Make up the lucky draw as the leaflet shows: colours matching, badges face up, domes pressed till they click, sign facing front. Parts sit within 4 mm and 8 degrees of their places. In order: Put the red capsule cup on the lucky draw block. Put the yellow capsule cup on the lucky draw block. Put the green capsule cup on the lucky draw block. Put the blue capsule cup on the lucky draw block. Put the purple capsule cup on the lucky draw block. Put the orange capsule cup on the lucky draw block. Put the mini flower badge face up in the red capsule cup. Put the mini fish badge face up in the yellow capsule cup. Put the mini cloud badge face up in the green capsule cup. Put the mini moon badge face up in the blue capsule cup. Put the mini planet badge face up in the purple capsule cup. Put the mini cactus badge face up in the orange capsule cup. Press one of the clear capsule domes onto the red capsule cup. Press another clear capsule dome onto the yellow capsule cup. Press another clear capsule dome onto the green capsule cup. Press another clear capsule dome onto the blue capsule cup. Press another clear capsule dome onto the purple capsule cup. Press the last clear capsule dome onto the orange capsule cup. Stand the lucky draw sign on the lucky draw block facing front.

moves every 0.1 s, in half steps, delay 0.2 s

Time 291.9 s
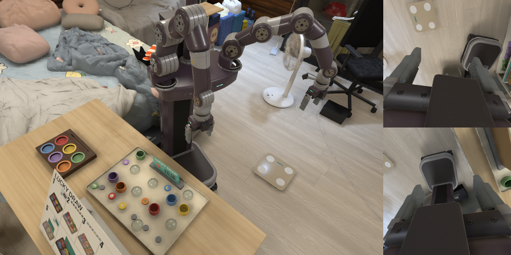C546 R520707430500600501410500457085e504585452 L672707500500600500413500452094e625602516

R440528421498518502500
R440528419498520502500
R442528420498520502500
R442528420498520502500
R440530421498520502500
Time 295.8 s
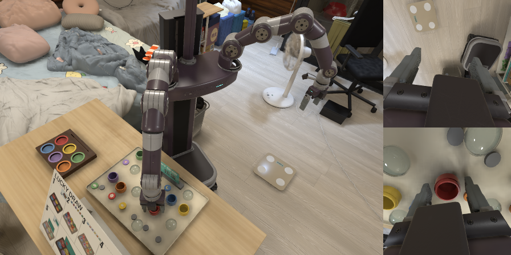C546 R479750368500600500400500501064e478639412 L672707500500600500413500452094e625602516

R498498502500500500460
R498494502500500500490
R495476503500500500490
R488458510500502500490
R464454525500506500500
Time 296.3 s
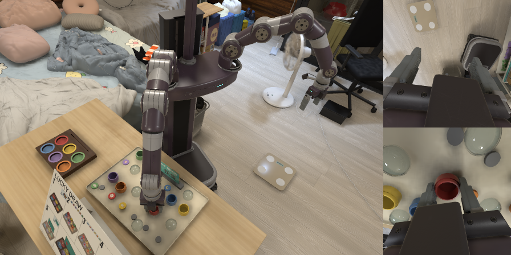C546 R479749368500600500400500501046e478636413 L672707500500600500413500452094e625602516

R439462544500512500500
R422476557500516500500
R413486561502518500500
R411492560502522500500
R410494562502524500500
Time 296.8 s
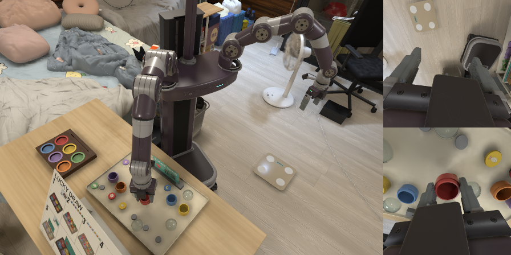C546 R467740376500600499400501509046e470625416 L672707500500600500413500452094e625602516

R410494564502526500500
R410494562502526502500
R410494562502528502500
R412496565502530500500
R410496564500530500500
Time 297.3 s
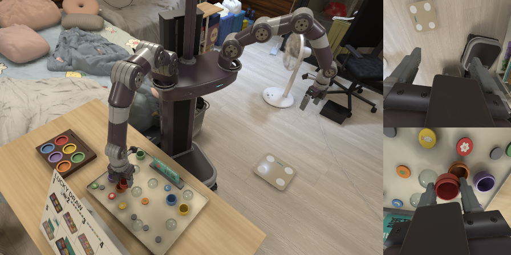C546 R441738394500600499406500534046e450618426 L672707500500600500413500452094e625602516

R410496562500532502500
R410494562502532502500
R410496564502532500500
R410498564502532500500
R410498562502532502500
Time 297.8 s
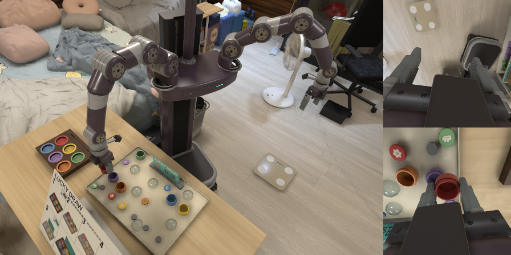C546 R417737410500600499420501560046e434617437 L672707500500600500413500452094e625602516

R410498562502532502500
R410500562500530502500
R410500564500530500500
R410498564502530500500
R410500564502528502500
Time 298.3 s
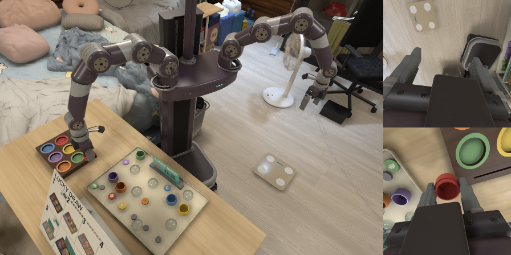C546 R395737425500600499438501579046e422619447 L672707500500600500413500452094e625602516

R410500562502526502500
R412500563500524502500
R412500563500522502500
R412502563502520502500
R418506558502518502500
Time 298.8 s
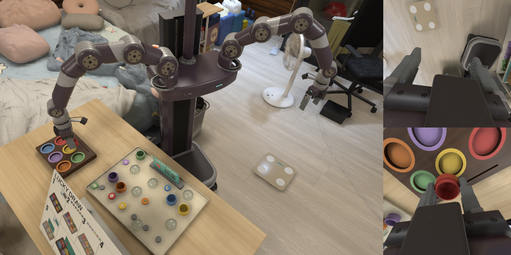C546 R371737442501600500460501592046e411626461 L672707500500600500413500452094e625602516

R437514545500512502500
R458520532500508502500
R478512516
R493504505
hold
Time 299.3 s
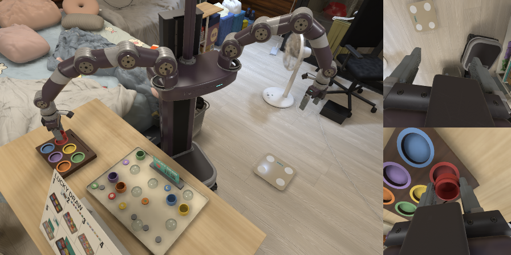C546 R352740455500600500473501596046e404639470 L672707500500600500413500452094e625602516

hold
hold
hold
R504494491
R506492481
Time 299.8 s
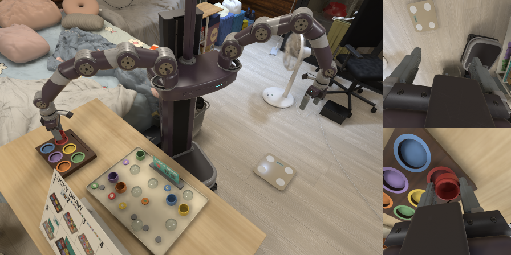C546 R351741455500600500474500597046e403640470 L672707500500600500413500452094e625602516

R505494485
hold
hold
hold
R502510502
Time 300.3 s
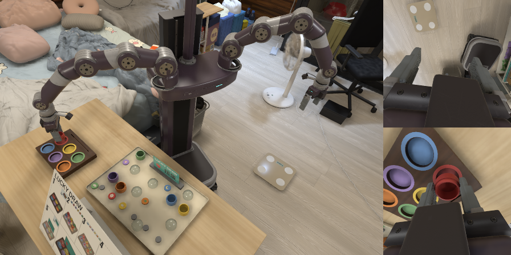C546 R352740452500600500474500597046e404640469 L672707500500600500413500452094e625602516

R502522500
R500524500
R500520500
R502514502
R502506502500500500517
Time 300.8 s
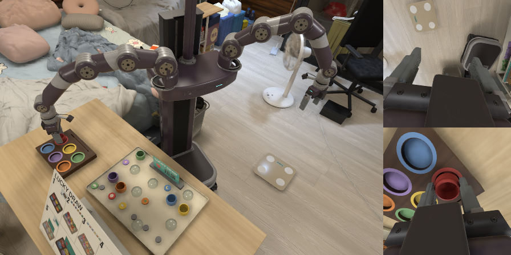C546 R352745452500600500474500597046e404644469 L672707500500600500413500452094e625602516

hold
R500498500
hold
R500494500
R502472500
R506450499
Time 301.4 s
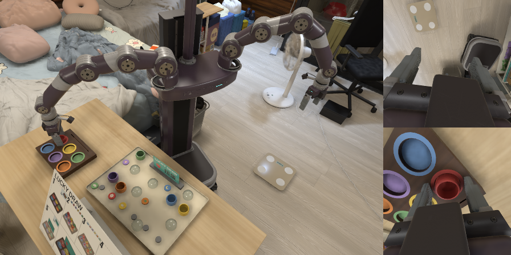C546 R352746452500600500474500597063e404645469 L672707500500600500413500452094e625602516

R525454489500496500500
R546472475500492500500
R572486461500486500500
R590492452500482500500
R597494450500480498500
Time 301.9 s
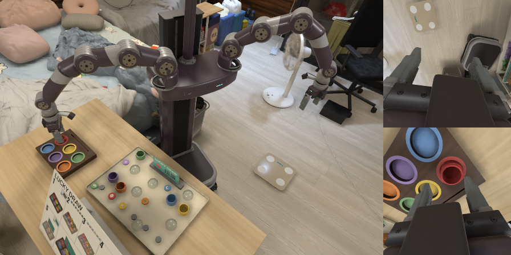C546 R359737449499600500470500595063e408630465 L672707500500600500413500452094e625602516

R598496448500478498500
R598496448498476498500
R598496448498474498500
R597496450500472498500
R599498448500472498500
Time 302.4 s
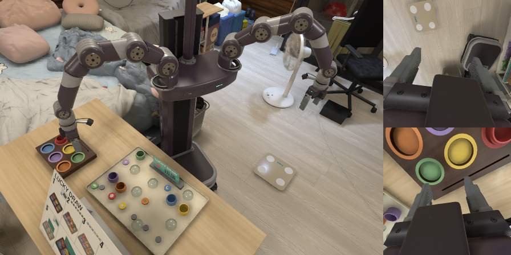C546 R385736435499600499451500587063e419619453 L672707500500600500413500452094e625602516

R598498448500470498500
R598496448500468498500e548482449 Le500502500
R598496448498468498500
R598498448498468498500
R597498450498466498500
